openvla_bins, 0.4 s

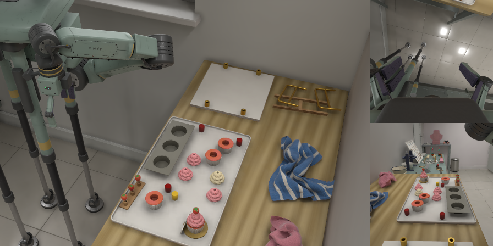R -365 -34 1311, 0 74 68, -14 67 -73, 120. Camera 1940, 0 -74 -68

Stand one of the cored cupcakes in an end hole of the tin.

133 131 127 128 128 128 170
